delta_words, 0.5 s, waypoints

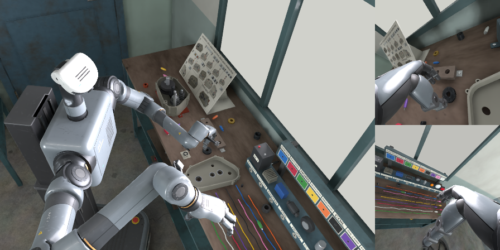R 102 854 400, 0 100 0, 100 0 -9, 96, tips 17 -13 122, 29 106 123, 6 107 125, -18 107 121. L 163 1232 981, 0 100 1, -45 1 -90, 52, tips 16 -13 124, 27 -81 125, 6 -81 125, -13 -40 67. Base. Camera 1303, 4 75 66, 100 -5 0

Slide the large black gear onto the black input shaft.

R right 0 L right 2 down 57 away 2 tipaway 0 close 1t500500500i500500500r500500500
